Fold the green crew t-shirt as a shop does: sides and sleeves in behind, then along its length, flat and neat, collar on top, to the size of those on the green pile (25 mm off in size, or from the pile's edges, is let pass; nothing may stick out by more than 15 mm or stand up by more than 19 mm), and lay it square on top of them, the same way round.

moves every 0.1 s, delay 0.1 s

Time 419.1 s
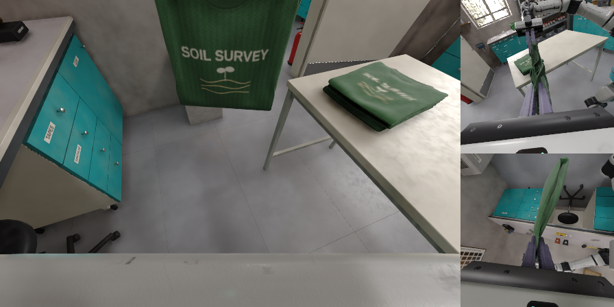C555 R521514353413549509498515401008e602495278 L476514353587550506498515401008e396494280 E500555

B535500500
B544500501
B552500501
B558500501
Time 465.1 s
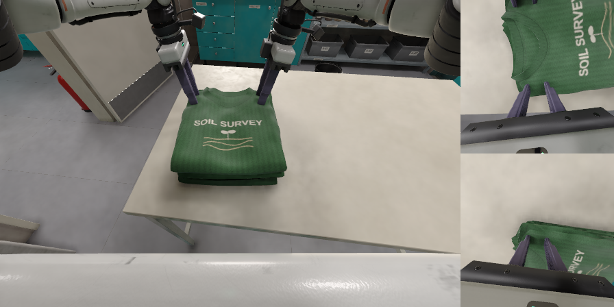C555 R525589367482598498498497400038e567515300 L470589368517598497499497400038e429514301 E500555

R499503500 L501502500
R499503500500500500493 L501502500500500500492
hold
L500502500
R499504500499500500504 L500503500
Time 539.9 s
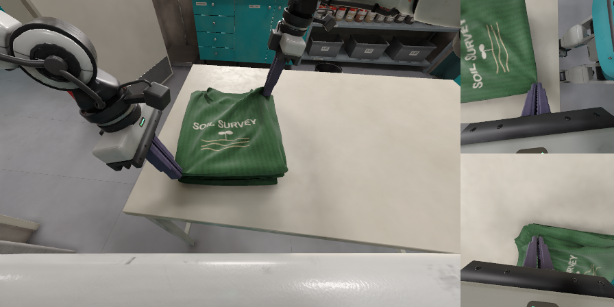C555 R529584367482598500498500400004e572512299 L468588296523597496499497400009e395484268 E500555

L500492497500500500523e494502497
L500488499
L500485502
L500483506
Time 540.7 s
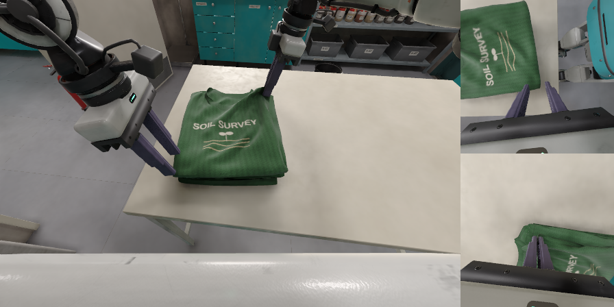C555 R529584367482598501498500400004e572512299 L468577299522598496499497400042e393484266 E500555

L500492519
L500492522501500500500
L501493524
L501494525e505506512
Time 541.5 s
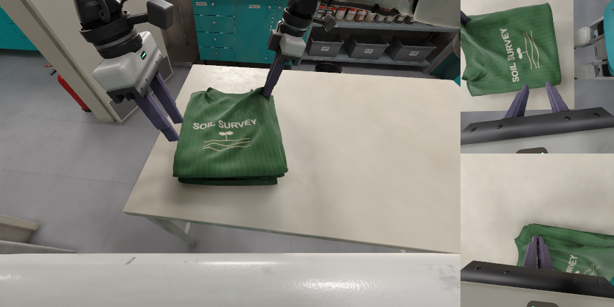C555 R529584367482598501498500400004e572512299 L468572320520598498499498400045e399488276 E500555

L501498535
L501498535
L501499535502500501500
L501500535
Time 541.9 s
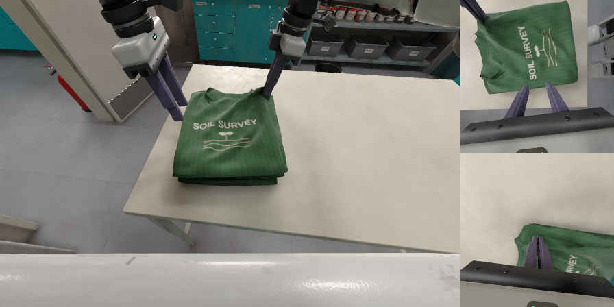C555 R529584367482598501498500400004e572512299 L469571336519598498499498400045e406491284 E500555

L501500534
L501500531
L501500528
L501501527501499501500
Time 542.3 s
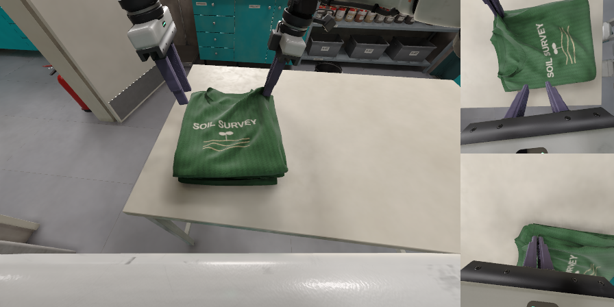C555 R529584367482598501498500400004e572512299 L469571350519598499498499400045e414496291 E500555

L501502527
L501504526
L501505524
L501505520
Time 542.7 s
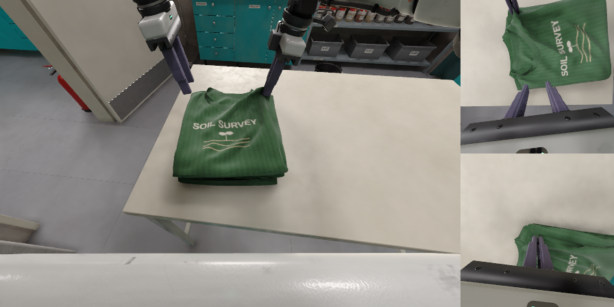C555 R529584367482598501498500400004e572512299 L470573362518598499499499400045e423503297 E500555

L502505517
L501506513
L501507509500500501500
L500506505
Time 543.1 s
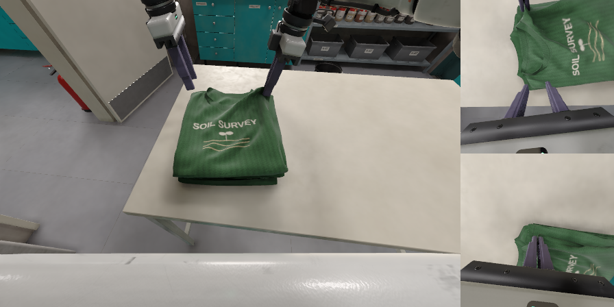C555 R529584367482598501498500400004e572512299 L470575368518598499499499400045e430508300 E500555

L500505503
L500503502501500500500
hold
hold
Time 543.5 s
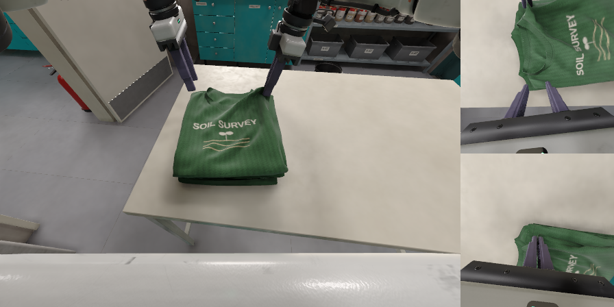C555 R529584367482598501498500400004e572512299 L471577369517598500499500400045e430509300 E500555

hold
L501503500
L501506501
L501509501
L500511502
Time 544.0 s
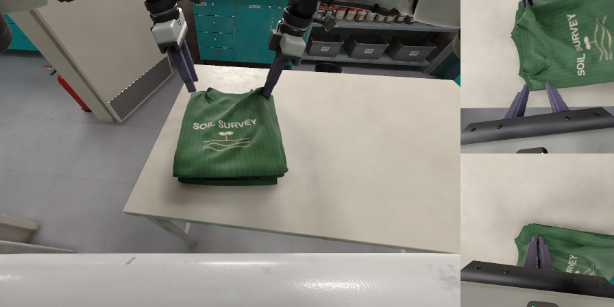C555 R529584367482598501498500400004e572512299 L471579370517598500499500400045e431510300 E500555

L500512501
L500511501
L500510500
L500510500
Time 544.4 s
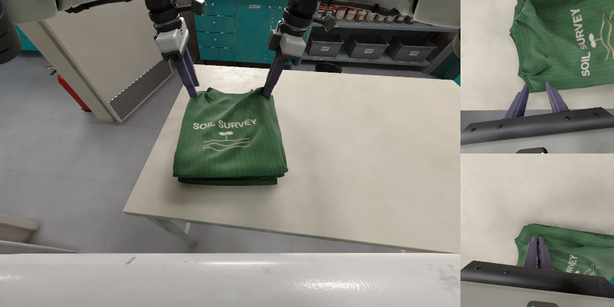C555 R529584367482598501498500400004e572512299 L471584370517598500499500400045e430513301 E500555

L500509500
L500507500
L500505500
L500503500
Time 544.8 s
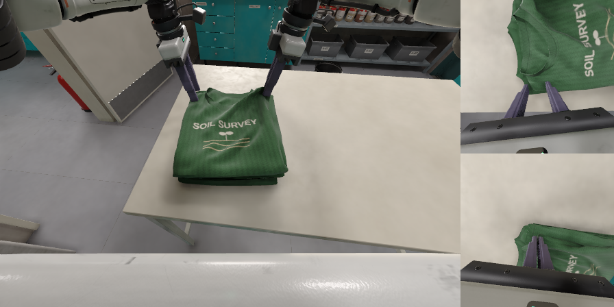C555 R529584367482598501498500400004e572512299 L471587370517598500499500400045e430514301 E500555

hold
hold
L500500500500500500494
hold
hold
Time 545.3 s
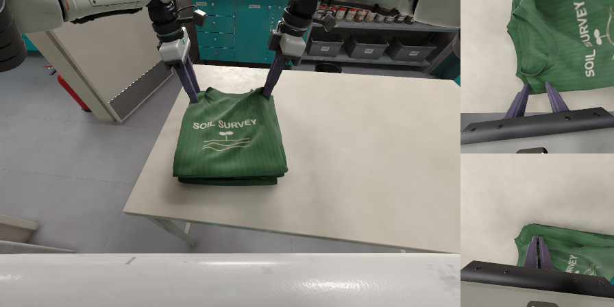C555 R529584367482598501498500400004e572512299 L471588370517598500499500400044e430514301 E500555

hold
L500500500500500500495
L500500498e495502500
L500500497500500500490
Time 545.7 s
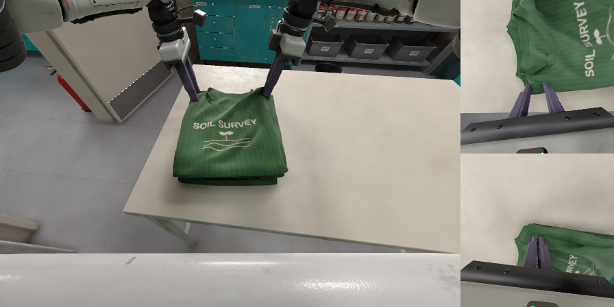C555 R529584367482598501498500400004e572512299 L471588370517598500499500400034e430514301 E500555

L500501496500500500490
L500500497500500500496
L500500497
L500500496500500500493
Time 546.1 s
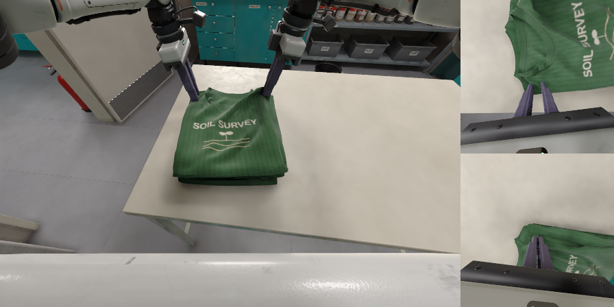C555 R529584367482598501498500400004e572512299 L471588368517598500499500400021e427513301 E500555

L500501496
L500501496500500500496
L500501496
L500501497500500500496
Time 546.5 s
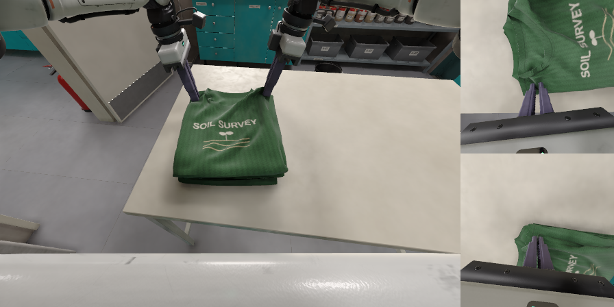C555 R529584367482598501498500400004e572512299 L471588367517598500499500400010e425512300 E500555

L500501497
L499500497
L499500496
L500500497
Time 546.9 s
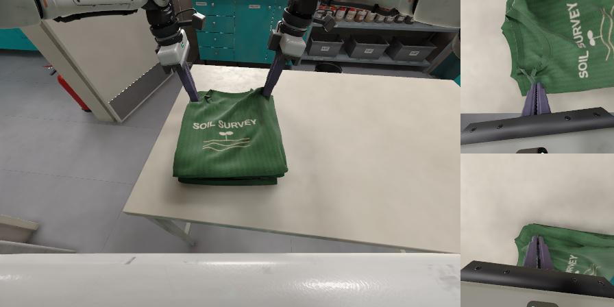C555 R529584367482598500498500400004e572512299 L471588365517598500499500400003e424511300 E500555

hold
hold
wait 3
R500500500499499499500 L500500500
L500498500499501500500
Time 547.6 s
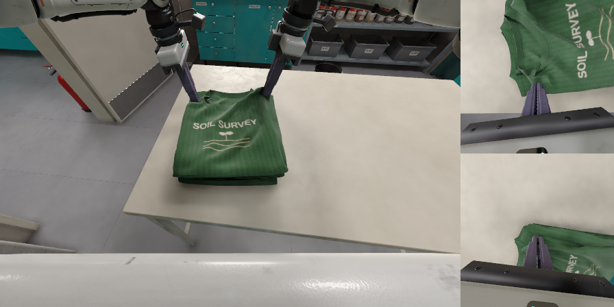C555 R529584367482598500498500400004e571512299 L471588365517598500499500400003e423511300 E500555

R500500500 L500497501
R501499500 L500496501
R501498501 L499495502
L499494503
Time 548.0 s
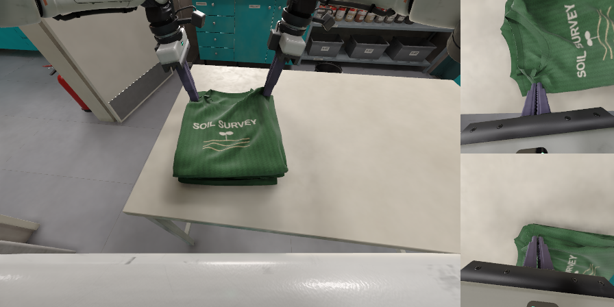C555 R529583367483599499499499400004e571512299 L471586365517598499498499400002e424511300 E500555

R501499500 L499494504500499500495
R501498500 L499495504
R502497500 L499495505
R501497500 L499495506
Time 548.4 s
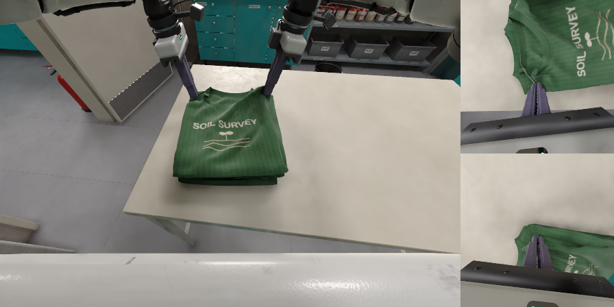C555 R530583368483599499499499400004e571512299 L470584367517598499499499400002e426511300 E500555

R502497501 L499496506
L499497506
R501498500 L499498506
R501498500 L499498506
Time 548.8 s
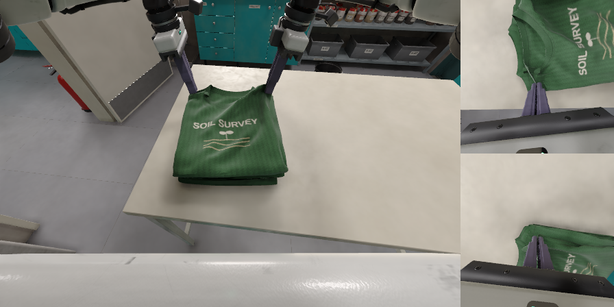C555 R530582368483599499499499400004e571512299 L470582370518598499499499400002e429513301 E500555

R502498501 L499498506501500500500
L499499505
R501499500 L499500504
L499500503
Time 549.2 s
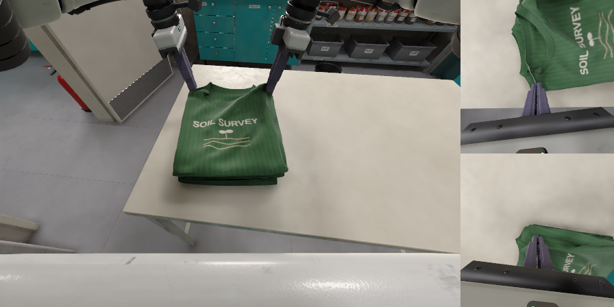C555 R531581368483599499499499400004e571512299 L469581372518598500499500400002e432514302 E500555

hold
hold
hold
hold
R500500500501500500500 L500499501501500500500
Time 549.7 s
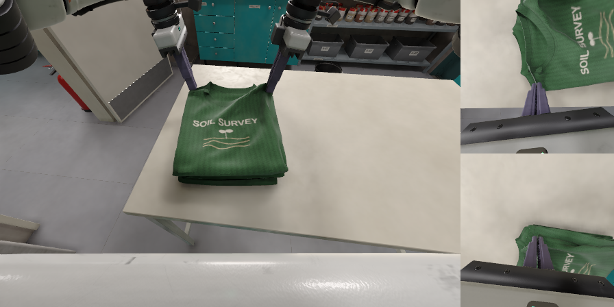C555 R531581368483599499499499400004e571512299 L469581372518598500499500400002e432514302 E500555

L500500502502500501500
R500501500 L499500503502500501500
R500501501 L499501504502500500500
R501502501 L499502505
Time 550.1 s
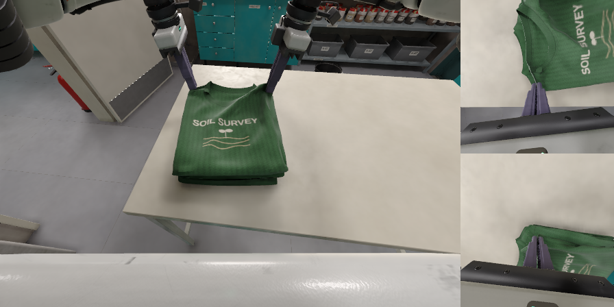C555 R531581368483599500499500400004e572511299 L469582374517599503499503400002e431514301 E500555

R501503501 L499502505501500500500
R501504501 L500503504502500500500
R500504500 L500503503
R500503500 L499503502502500500500
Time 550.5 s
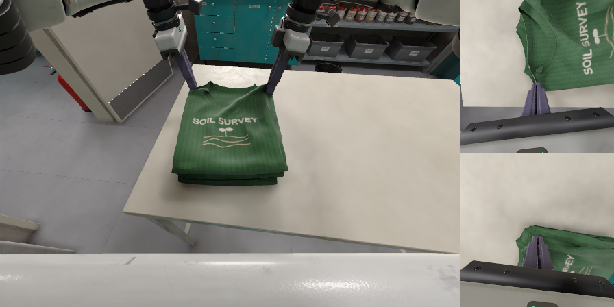C555 R531582368483599500499500400004e572512299 L469583375517598505499505400002e431515302 E500555

R501503501500500500510 L500503501501501500512
R501503501 L500502501
R500502500500500500526 L500502500500500500524
R500501501 L500501501501500500500
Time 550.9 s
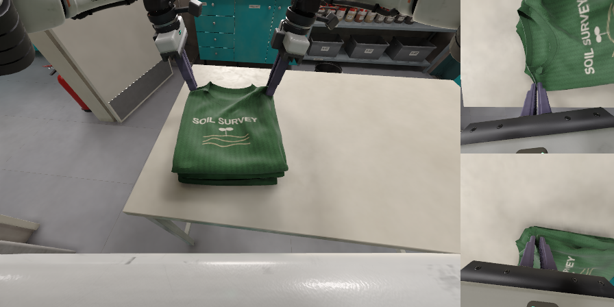C555 R531584368483599500499500400030e572513299 L469584376517598505498506400025e431515302 E500555

R500501504500500500512 L500500503502500500511
R500501507501500500500 L500500505503500500500
R500501510502500500504 L500501506503500500506
R501501513504500500500 L500501506503500500500
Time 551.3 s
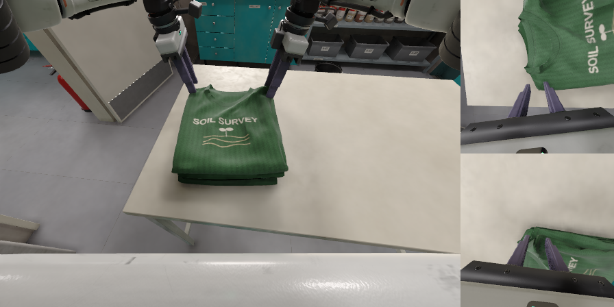C555 R532584371483598502499502400046e569515300 L469584378517598509498509400042e430514302 E500555

R501501514505500500500 L500500507504500500500
R501500514506500500500 L499499507503500500500
R501499513506500500500 L498499506502500500500
R502497511506500500500 L499498504502500500500
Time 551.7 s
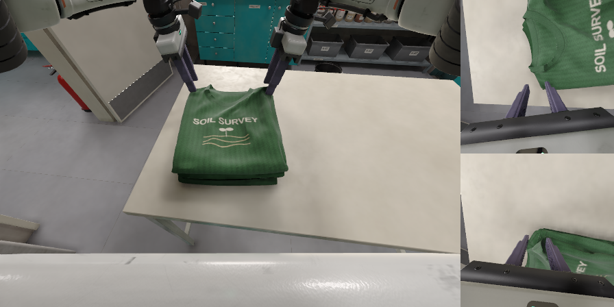C555 R532584377483598509499509400046e569515300 L469584380517598513498513401042e429514301 E500555

R501495508505500500500 L499494502502500500503
R501490504 L498490501
R501486502502500500500 L498487501
R501483501501500500500 L498485499499500500500
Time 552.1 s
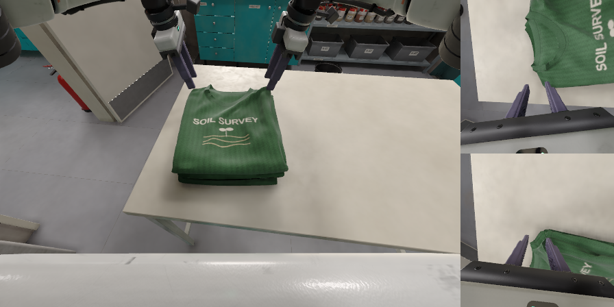C555 R533581380483597514499514401046e570514299 L468581381517597515498516401042e429513301 E500555

R503483499499500500500 L497483497499500500503
R502485498 L496484497499500500500
R501487497499500500500 L496487497
R501490497499501500500 L498491497499500500500
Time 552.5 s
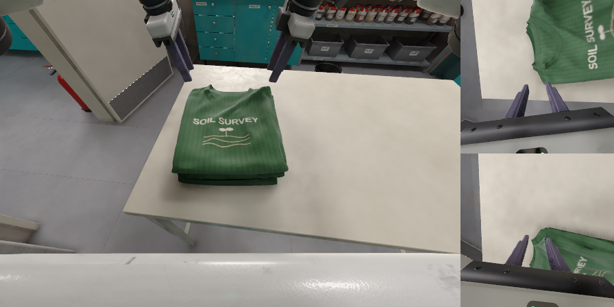C555 R534573379483598514499514401046e569510299 L466573380517597514498514401045e429510300 E500555

R501494498498500500500 L499494498498500500500
R501498500 L500498499
hold
hold
